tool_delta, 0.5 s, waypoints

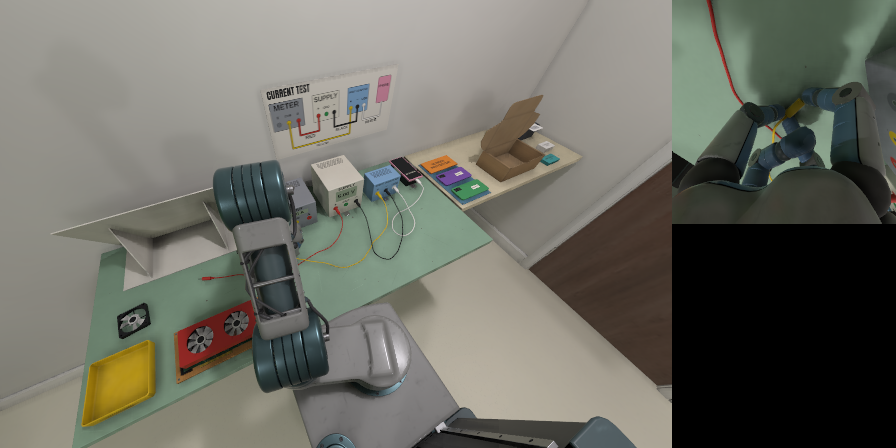R -156 716 436, 5 100 -5, 73 0 68, 2, tips 0 -11 160, 45 0 157, 0 10 158, 24 0 99. Base. Head -28 51. Camera 738, 0 78 62, 100 0 0

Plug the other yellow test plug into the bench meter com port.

R499499496500500500498t500509492i500500500m500485491r500500500 E501500
